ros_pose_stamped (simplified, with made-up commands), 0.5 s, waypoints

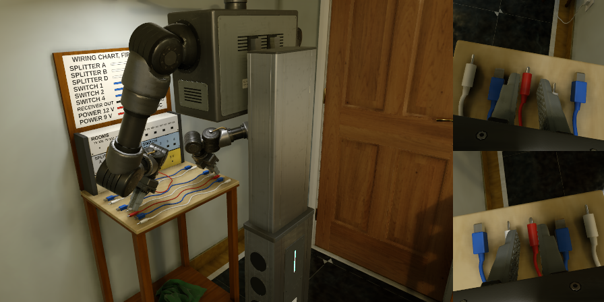R 396 -212 38, 3 -57 -82, -100 -4 0, 22. L 394 208 38, 3 57 -82, 100 -5 0, 22. Base. Camera -638 748 656, 66 -67 -35, -72 -70 -3
right_pose: {position: {x: 0.3956, y: -0.2125, z: 0.0376}, orientation: {x: 0.689, y: -0.660, z: 0.216, w: 0.207}}
right_gripper: {position: 0.0219}
left_pose: {position: {x: 0.3938, y: 0.2078, z: 0.0383}, orientation: {x: -0.692, y: -0.655, z: -0.219, w: 0.208}}
left_gripper: {position: 0.0218}
base: {forward: 0.0000, left: 0.0000, turn_left: 0.000}

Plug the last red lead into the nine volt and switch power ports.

right_pose: {position: {x: 0.3922, y: -0.2142, z: 0.0162}, orientation: {x: 0.674, y: -0.675, z: 0.211, w: 0.213}}
left_pose: {position: {x: 0.3933, y: 0.2095, z: 0.0159}, orientation: {x: -0.679, y: -0.670, z: -0.215, w: 0.209}}
